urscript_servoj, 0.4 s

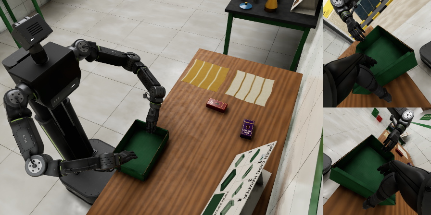R joints 51 32 -58 80 86 -68 -55, 531 -92 896, 1 1 -100, 4 100 1, 81, tips 13 -10 103, 18 90 104, 3 89 105, -10 90 102, -24 88 85. L joints 40 45 -50 87 87 -66 -57, 504 188 875, 0 0 -100, -17 99 0, 81, tips 12 11 103, 18 -88 105, 3 -90 106, -11 -90 102, -24 -88 86. Torso joints 781. Base. Camera 1102 -529 2075, -38 54 -75, 85 52 -7
servoj([0.8861, 0.5586, -1.0135, 1.4011, 1.5022, -1.1885, -0.9579]) # right
rq_move(0) # right
set_thumb([0.013, -0.010, 0.103]) # right
set_index([0.018, 0.090, 0.104]) # right
set_middle([0.003, 0.089, 0.105]) # right
set_ring([-0.010, 0.090, 0.102]) # right
set_little([-0.024, 0.088, 0.085]) # right
servoj([0.6986, 0.7838, -0.8649, 1.5236, 1.5241, -1.1553, -0.9893]) # left
rq_move(0) # left
set_thumb([0.012, 0.011, 0.103]) # left
set_index([0.018, -0.088, 0.105]) # left
set_middle([0.003, -0.090, 0.106]) # left
set_ring([-0.011, -0.090, 0.102]) # left
set_little([-0.024, -0.088, 0.086]) # left
set_torso([0.781])
set_base([0.000, 0.000, 0.0000])

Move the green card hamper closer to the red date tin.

servoj([0.8405, 0.5379, -1.0165, 1.2986, 1.5107, -1.1613, -1.0871]) # right
servoj([0.6802, 0.7493, -0.8748, 1.4728, 1.5015, -1.1186, -1.0139]) # left
set_thumb([0.012, 0.010, 0.103]) # left
set_index([0.018, -0.089, 0.104]) # left
set_little([-0.023, -0.087, 0.086]) # left
